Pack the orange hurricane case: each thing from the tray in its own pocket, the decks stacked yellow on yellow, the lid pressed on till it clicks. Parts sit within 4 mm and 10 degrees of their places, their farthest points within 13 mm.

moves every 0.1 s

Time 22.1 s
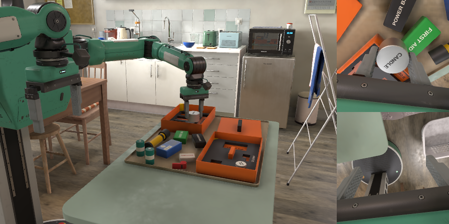C518 R439561405499600500463500407110e372519342 L526606551500600500405500467050e472542626

L504509544
L503512532
L501514519500500499500e493500506
L500509507
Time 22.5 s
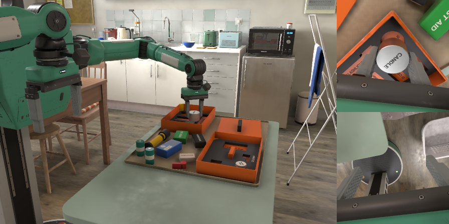C518 R439561405499600500463500407110e372519342 L527612565500600500405500468050e465542633

hold
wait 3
L499499500
hold
L499499499
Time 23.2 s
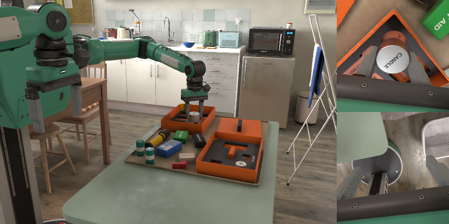C518 R439561405499600500463500407110e372519342 L527613565501600500405501468050e465542633

hold
hold
hold
L498508500
L497517500
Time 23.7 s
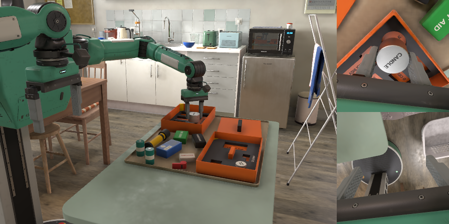C518 R439561405499600500463500407110e372519342 L527613565501600500405501467050e465542633

L497522500
L498521500
L499517500
L499512500
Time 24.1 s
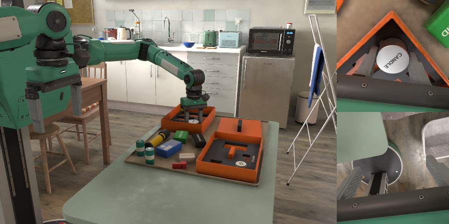C518 R439561405499600500463500407110e372519342 L526623565501600500405501467050e466545632

L499506500
hold
hold
L499499500501500500510
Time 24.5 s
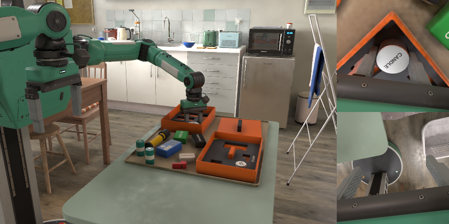C518 R439561405499600500463500407110e372519342 L526625565501600500405501467050e466545632

L499499500501500500506
L499499500500500500500
hold
hold
hold
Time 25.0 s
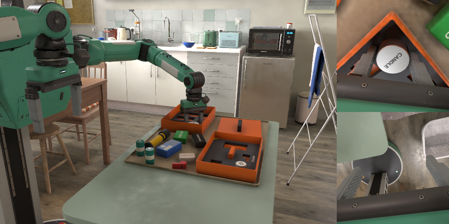C518 R439561405499600500463500407110e372519342 L526625565501600500405501467056e466545632

L499492500
L499483499
L500471497500501500500
L500464493500502500500
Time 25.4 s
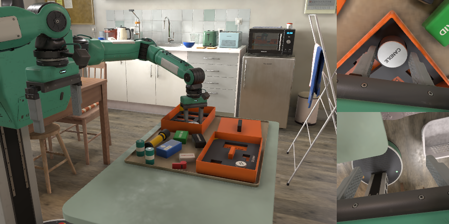C518 R439561405499600500463500407110e372519342 L526619565500600500405501468056e466544632

L501470477500504500500e513493489
L502481461500507500507e524494478
L503491452500508500500
L503497451500508500500
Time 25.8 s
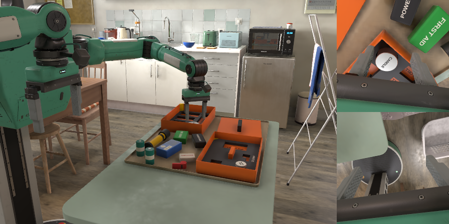C518 R439561404499600500463500407110e372519342 L528610551501600500403501476063e474542625

L502502452500508500500
L502505456500507500500
L501509468500505500500
L501511481500504500500
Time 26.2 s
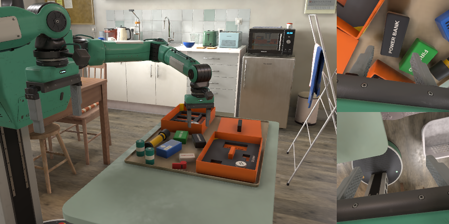C518 R439561404499600500463500407110e372519342 L530612533500600501401500486063e484544613

L500508492
hold
hold
hold
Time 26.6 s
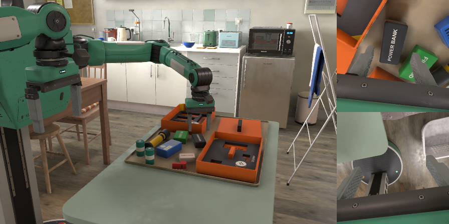C518 R439561405499600500463500407110e372519342 L530614531500600501401500488063e485545611

L499508501
L500516501e502502497
L500521501
L500519500
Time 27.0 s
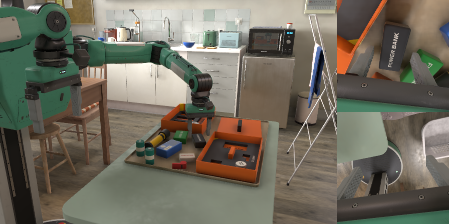C518 R439561404499600500463500407110e372520343 L530621531500600501401500488063e485546610

L499516500
L499512500
hold
L499501501
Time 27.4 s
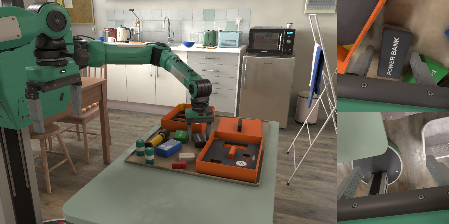C518 R439561404499600500463500407110e372519343 L530625531500600501401500488063e486548609

hold
L499499500499500500477
hold
L499499500500500500500
hold
